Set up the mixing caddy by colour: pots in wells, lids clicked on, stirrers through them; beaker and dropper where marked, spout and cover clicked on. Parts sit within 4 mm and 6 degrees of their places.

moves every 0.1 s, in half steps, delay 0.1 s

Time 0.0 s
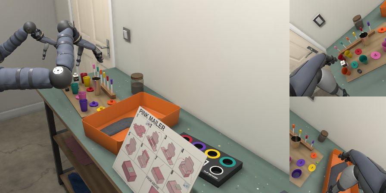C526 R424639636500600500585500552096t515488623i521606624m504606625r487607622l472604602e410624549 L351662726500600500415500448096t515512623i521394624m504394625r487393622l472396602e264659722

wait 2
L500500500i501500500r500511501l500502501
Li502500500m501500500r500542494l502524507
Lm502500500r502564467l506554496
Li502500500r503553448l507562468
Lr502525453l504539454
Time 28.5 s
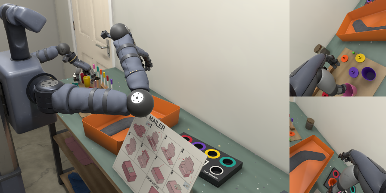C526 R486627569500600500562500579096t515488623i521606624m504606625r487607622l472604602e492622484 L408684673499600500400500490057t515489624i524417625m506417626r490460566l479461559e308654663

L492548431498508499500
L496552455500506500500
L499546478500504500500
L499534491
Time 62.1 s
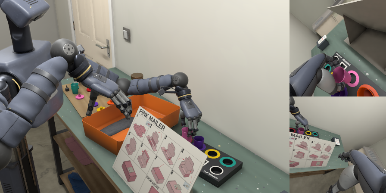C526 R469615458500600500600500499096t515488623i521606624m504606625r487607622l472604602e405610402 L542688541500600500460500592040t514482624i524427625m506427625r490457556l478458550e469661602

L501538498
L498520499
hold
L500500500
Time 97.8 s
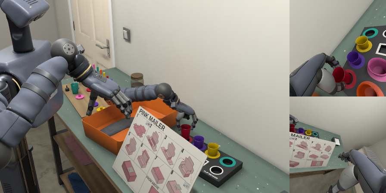C526 R469615458500600500600500499096t515488623i521606624m504606625r487607622l472604602e405610402 L544699569501600499402500481040t515482624i524427625m506426625r490457556l478458551e455674608

L500522500
L499524502
L500520500
L500514500
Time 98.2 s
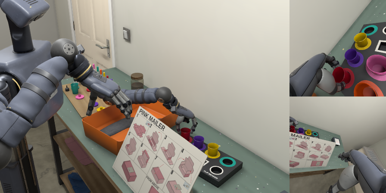C526 R469615458500600500600500499096t515488623i521606624m504606625r487607622l472604602e405610402 L544704569500600499402500481040t515482624i524427625m506426625r490457556l478458551e454675608

L500508500
hold
hold
L500498500t501491499i500504499m500504499
Lt500497500i500501500m500501500
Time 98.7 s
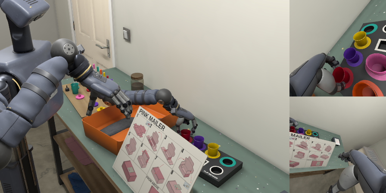C526 R469615458500600500600500499096t515488623i521606624m504606625r487607622l472604602e405610402 L544706569501600499402500481040t515482624i524427625m506426625r490457556l478458551e453676607

Lt500501500i500499500m500499500
L500498500t500502500i500498500m500498500
Lt500503500i500497500m500497500
Lt500504500i500496500m500496500
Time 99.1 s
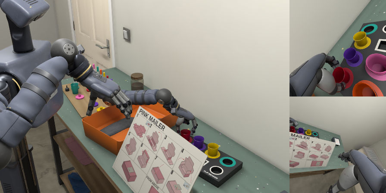C526 R469615458500600500600500499096t515488623i521606624m504606625r487607622l472604602e405610402 L544706569501600499402500481044t515484625i524426625m506425625r490457556l478458551e453675607

Li500495500m500495500r500501504l501502503
L500498500l501503504
L499478502502498501500r500502507l500502504
L498452506502496501500r500501504l501502503
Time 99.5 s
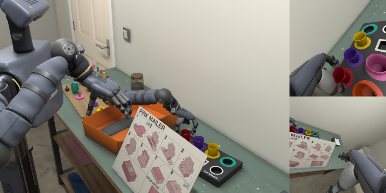C526 R469615458500600500600500499096t515488623i521606624m504606625r487607622l472604602e405610402 L544705569501600499402500481052t515487625i524421625m506420625r490458558l478459553e453675607

L492432523500494500500l501502503
L485422546500492500500r500500502l501501503
L476428570500490500500t500499500r500500502
L469444587500488500500t500502500i500497500m500498500r500500502
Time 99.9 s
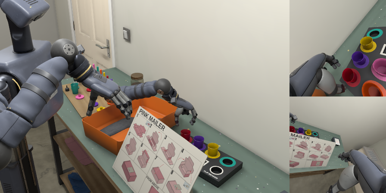C526 R469615458500600500600500499096t515488623i521606624m504606625r487607622l472604602e405610402 L542692574501600500403501476053t515488625i524420625m506419625r490459563l479462557e455673610

L463460597499488502500r500500502l500500501
L461470601499488502500
L459478602500486500500l500499501
L455484600502486501500
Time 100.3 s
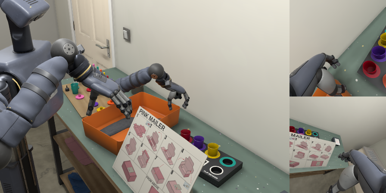C526 R469615458500600500600500499096t515488623i521606624m504606625r487607622l472604602e405610402 L535682594501600500405500468057t515489625i524417625m506417625r490459565l479462559e449671623

L451490599502486501500
L449494598500486500500
L448496597499486502500
L443498597501486503500
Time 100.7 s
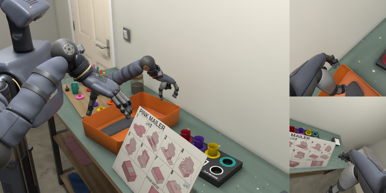C526 R469615458500600500600500499096t515488623i521606624m504606625r487607622l472604602e405610402 L524680616501600500409501458057t515490625i524417625m506417625r490459566l479461559e437670636

L440500594502486501500
L439500591502486501500
L435500590502486501500
L432500588500484500500
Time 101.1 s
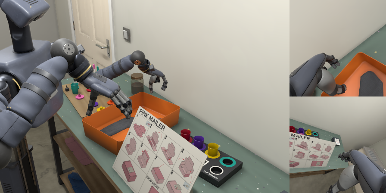C526 R469615458500600500600500499096t515488623i521606624m504606625r487607622l472604602e405610402 L511679637501600500414501448057t515490625i524417625m506417625r490459566l479461559e421669644

L430500587499484502500
L427500584501484503500
L424500581502484501500
L421502577502484501500
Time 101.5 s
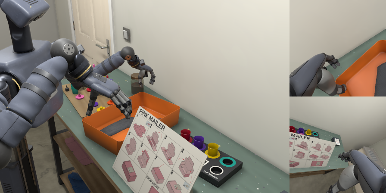C526 R469615458500600500600500499096t515488623i521606624m504606625r487607622l472604602e405610402 L496679656500600500421500439057t515490625i524417625m506417625r490459566l479461559e406671645

L418500574502486501500
L417500573500486500500
L415500572499484502500
L412502569501484503500
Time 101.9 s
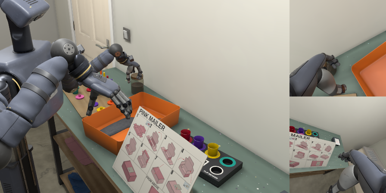C526 R469615458500600500600500499096t515488623i521606624m504606625r487607622l472604602e405610402 L478679672501600500428501430057t515490625i524417625m506417625r490459566l479461559e393673641

L410502564502484501500e444498485
L409500561500484500500
L405498559500486500500
L405500555502486501500
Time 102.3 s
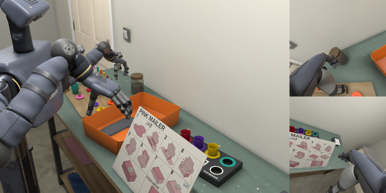C526 R469615458500600500600500499096t515488623i521606624m504606625r487607622l472604602e405610402 L458679687500600500437500422057t515490625i524417625m506417625r490459566l479461559e381673638

L402502552501484503500
L401500549499484502500
L400502546500486500500
L398504545502488501500
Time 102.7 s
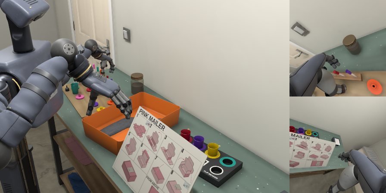C526 R469615458500600500600500499096t515488623i521606624m504606625r487607622l472604602e405610402 L436679698500600500446500416057t515490625i524417625m506417625r490459566l479461559e371672633

L398508541502486501500
L397510538500486500500
L395514536499488502500
L396520534499488502500
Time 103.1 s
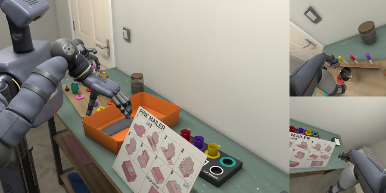C526 R469615458500600500600500499096t515488623i521606624m504606625r487607622l472604602e405610402 L414681707500600500455500411057t515490625i524417625m506417625r490459566l479461559e363671628

L399528528500488500500
L402536526502488501500
L418546519502488501500
L440552513500490500500
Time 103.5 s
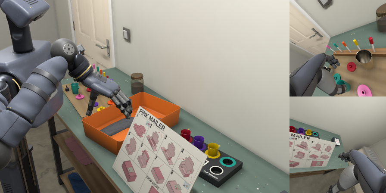C526 R469615458500600500600500499096t515488623i521606624m504606625r487607622l472604602e405610402 L391687714500600500463500407057t515490625i524417625m506417625r490459566l479461559e357669623

L464548508500494500500
L483540504501496503500
L496524500
L500508500
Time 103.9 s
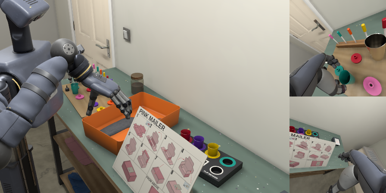C526 R469615458500600500600500499096t515488623i521606624m504606625r487607622l472604602e405610402 L382697716500600500468500405057t515490625i524417625m506417625r490459566l479461559e356671619

hold
hold
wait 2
L501500498
hold
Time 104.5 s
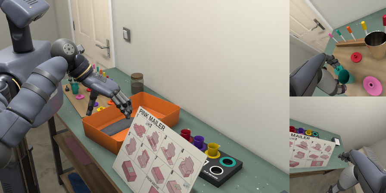C526 R469615458500600500600500499096t515488623i521606624m504606625r487607622l472604602e405610402 L382698716499600500468500405057t515490625i524417625m506417625r490459566l479461559e356672619

hold
hold
L500514500
L500526500
L500532500
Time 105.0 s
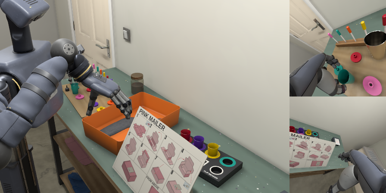C526 R469615458500600500600500499096t515488623i521606624m504606625r487607622l472604602e405610402 L382699716499600500468500405057t515490625i524417625m506417625r490459566l479461559e357672619

L500532500t500496500i500505500m500504500
L500526500t500495500m500505500
L500518500i500505500m500505500
Lt500496500i500505500m500505500
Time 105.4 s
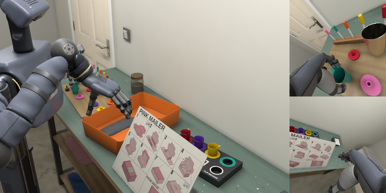C526 R469615458500600500600500499096t515488623i521606624m504606625r487607622l472604602e405610402 L382706716499600500469500405052t515487625i524421625m506420625r490459566l479461559e358674617

L500502500t500496500i500505500m500505500
Lt500496500i500505500m500505500
Lt500496500i500505500m500505500
Lt500500499i499500500m500501500
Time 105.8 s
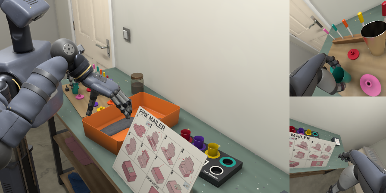C526 R469615458500600500600500499096t515488623i521606624m504606625r487607622l472604602e405610402 L382707716499600500469500405042t515483625i524426625m506426626r490459566l479461559e358674617

Lt501495499i499501500m500502499
Lt501490498i499503499m500503498r500500497l500500498
Lt501487498i500505499m500505498l501500497
Lr500500497
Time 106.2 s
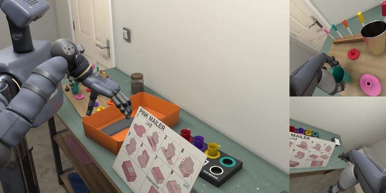C526 R469615458500600500600500499096t515488623i521606624m504606625r487607622l472604602e405610402 L382707716499600500468500405041t515482624i523427625m506426625r490459564l478461558e358674617

Li500506499m500506499r500500497l501499497
L500496500t500489499r500500497
L500474500500502500500l500500498
L503446499501504498500r500500497l500500498
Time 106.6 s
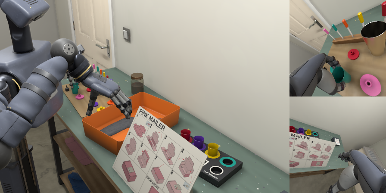C526 R469615458500600500600500499096t515488623i521606624m504606625r487607622l472604602e405610402 L382706715499600500468500405040t515482624i524427625m506426625r490459561l479460555e358674617

L509420495500508500500
L516402487500512500500
L529398478498514499500i499505499r500499498l500499498e485472524
L544406469498514499500e496482524
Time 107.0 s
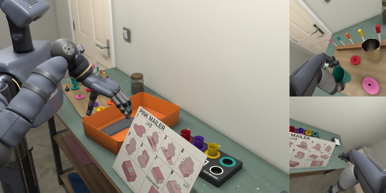C526 R469615458500600500600500499096t515488623i521606624m504606625r487607622l472604602e405610402 L385688714499600501462500408040t515482624i524427625m507426625r490460558l479460553e354669620

L561422459500516500500e508494521
L573438451500516500500r499499499l500499499e513500516
L583456444498516499500
L587474439498518499500
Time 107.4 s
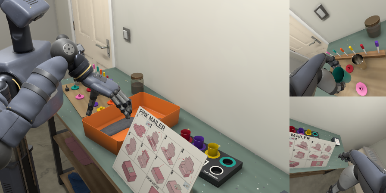C526 R469615458500600500600500499096t515488623i521606624m504606625r487607622l472604602e405610402 L399672704499600501451501413040t515482624i524427625m506426625r490458557l478459551e355667625

L590488436498518499500r500499499
L590496436500518500500
L592500437500518500500
L592500437498518499500
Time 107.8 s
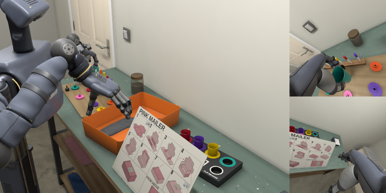C526 R469615458500600500600500499096t515488623i521606624m504606625r487607622l472604602e405610402 L419669690499600501440500420040t515482624i524427625m506426625r490457556l478458551e358669626

L592498437498518499500
L590500436498518499500
L590500436500518500500
L590500436500518500500
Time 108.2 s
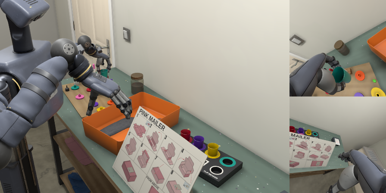C526 R469615458500600500600500499096t515488623i521606624m504606625r487607622l472604602e405610402 L439670676499600500430500429040t515482624i524427625m506426625r490457556l478458551e365671631

L592498437499518497500
L592500437499518497500
L590500436500518500500
L590498436500516500500
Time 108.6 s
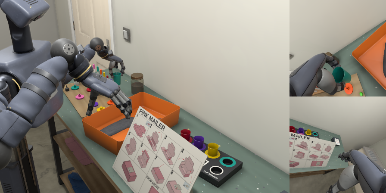C526 R469615458500600500600500499096t515488623i521606624m504606625r487607622l472604602e405610402 L459670663500600501421500439040t515482624i524427625m506426625r490457556l478458551e376671638

L592498437498516499500
L592500437498516499500
L590500436501516498500
L587498439501514498500
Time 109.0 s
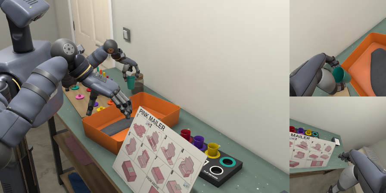C526 R469615458500600500600500499096t515488623i521606624m504606625r487607622l472604602e405610402 L479669649499600501414500449040t515482624i524427625m506426625r490457556l478458551e392668646

L577498446498512499500
L565498454498510499500
L549500467499508497500
L532500477
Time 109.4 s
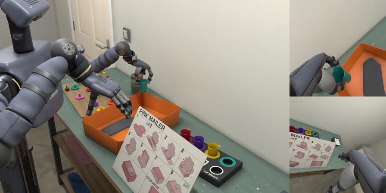C526 R469615458500600500600500498096t515488623i521606624m504606625r487607622l472604602e405610402 L495669638499600501410500457040t515482624i524427625m506426625r490457556l478458551e408663652

L514500487498502499500
L503498497
hold
hold
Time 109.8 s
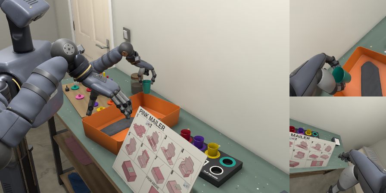C526 R469615458500600500600500499096t515488623i521606624m504606625r487607622l472604602e405610402 L498669636500600500409500458040t515482624i524427625m506426625r490457556l478458551e412662652

L500500500
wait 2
B500500499
B500500497
B500500495
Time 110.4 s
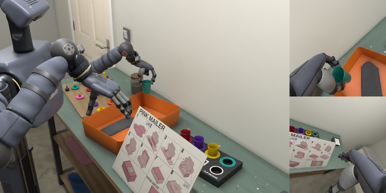C526 R469615458500600500600500498096t515488623i521606624m504606625r487607622l472604602e405610402 L498669635500600500409500458040t515482624i524427625m506426625r490457556l478458551e412662652

B500500493
B500500491
B500500490
B500500489
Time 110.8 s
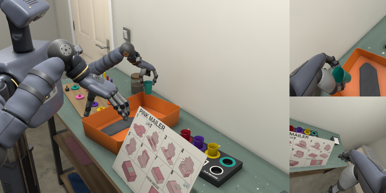C526 R467615456500600500600500496096t515488623i521606624m504606625r487607622l472604602e403610402 L501669633500600500408500460040t515482624i524427625m506426625r490457556l478458551e414662651

B500500488
B500500486
B500500485
B500500484
